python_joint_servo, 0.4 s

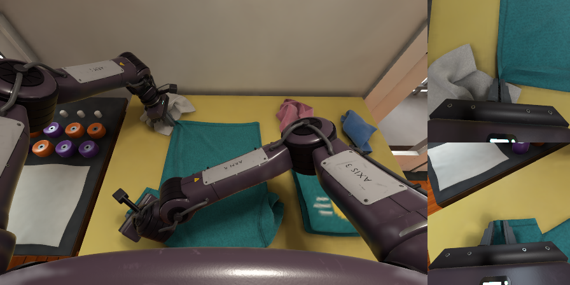R joints 65 -4 -113 98 -27 -47 102, 291 242 797, 31 57 -76, 88 -48 0, 19. L joints 87 19 -127 47 -44 38 43, 634 163 799, 0 -35 -94, -100 2 0, 3. Torso joints 720. Base. Head 0 56. Camera 126 1 1419, 56 0 -83, 0 -100 0
right.servo_j([1.135, -0.069, -1.964, 1.705, -0.474, -0.818, 1.777])
right.gripper.move(0.019)
left.servo_j([1.520, 0.326, -2.213, 0.827, -0.763, 0.661, 0.742])
left.gripper.move(0.003)
torso.move(0.720)
base.move(0.000, 0.000, 0.000)
head.move(0.000, 0.979)

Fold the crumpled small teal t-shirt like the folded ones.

right.servo_j([1.130, -0.075, -1.962, 1.693, -0.487, -0.817, 1.779])
right.gripper.move(0.012)
left.servo_j([1.519, 0.324, -2.213, 0.824, -0.763, 0.662, 0.742])
left.gripper.move(0.005)
